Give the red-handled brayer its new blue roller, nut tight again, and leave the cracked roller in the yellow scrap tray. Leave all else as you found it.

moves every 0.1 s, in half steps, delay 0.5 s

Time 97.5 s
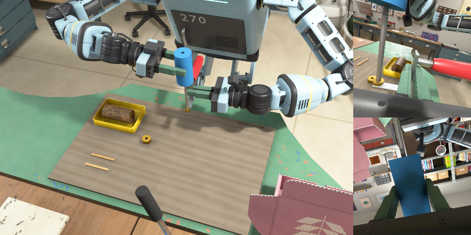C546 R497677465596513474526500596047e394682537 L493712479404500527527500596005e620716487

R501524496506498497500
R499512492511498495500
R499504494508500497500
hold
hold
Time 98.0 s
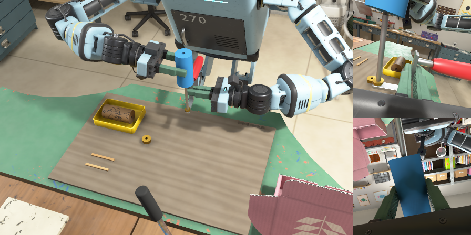C546 R498680467595512473527506596047e393683538 L493712479404500527527501596005e620716487

R500506500
R500516500
R500532500
R500544500
R502554500
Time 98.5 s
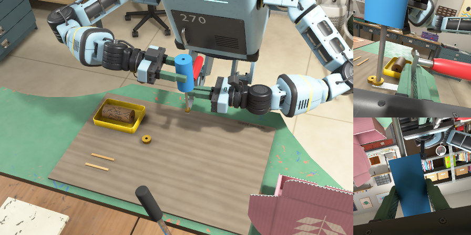C546 R497683465596512474526500596047e394686538 L493712479404500527527500596005e620716487

R502556500
R502554500
R502550500
R500540502
R500528502
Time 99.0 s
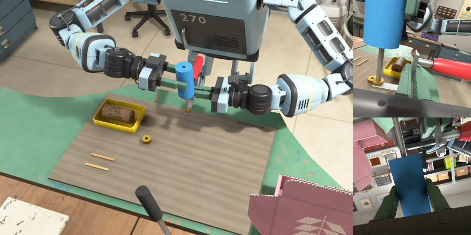C546 R497691465596512474526500596047e394690539 L493712479404500527527500596005e620716487

R500516500
R502508500500500502514
R502504500
hold
hold
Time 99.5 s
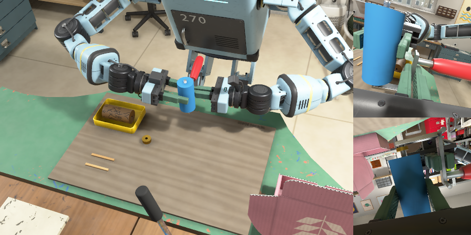C546 R498704465596512474527500596047e396699540 L493712479404500527527500596005e620716487

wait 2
R492500503
R483498506
R473496508500498502500
R464496511499496506500
R460496513496490514500
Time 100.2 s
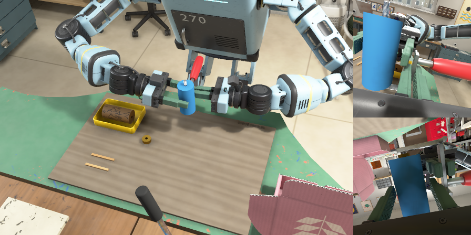C546 R498706465596512474527500596061e396700540 L493712479404500527527500596005e620716487

R462498513493486519500
R466500512493484523500
R468502512492482527500
R468500512490482529500
R468502512490482529500
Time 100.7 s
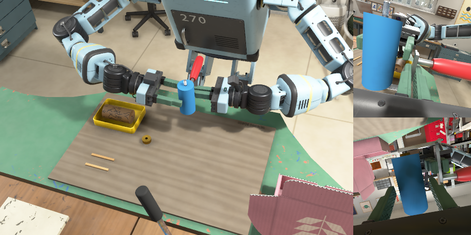C546 R492705467596515475525501597061e394698543 L493712479404500527527500596005e620716487

R468504512492480529500
R470504510492480529485
R475510505490482529500
R480518501490482529500
R482524496492480529500
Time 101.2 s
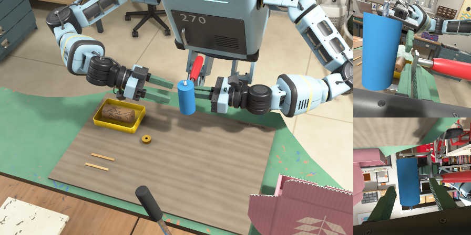C546 R483705470593535487509513599061e391688543 L493712479404500527527500596005e620716487

R485530490492482529500
R487532488492482529500
R485532490492482529500
R485532490490482529500
R485530488490480529500
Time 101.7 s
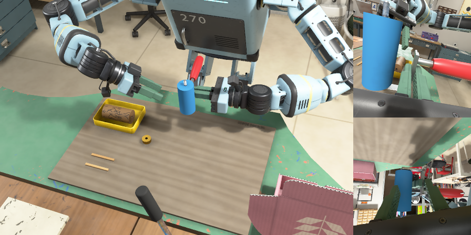C546 R475708472581559499486521597046e391680540 L493712479404500527527500596005e620716487

R485530488492480529500
R485530488492482529500
R485530488490482529500
R485530488490482529500
R483530488490482529500
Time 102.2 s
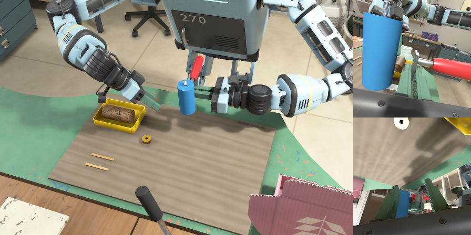C546 R471717469561579506463522590046e397675533 L493712479404500527527500596005e620716487

R484528486490482529500
R486526486490482527500
R484528486492482527500
R483526488492484527500
R487522488493486525500
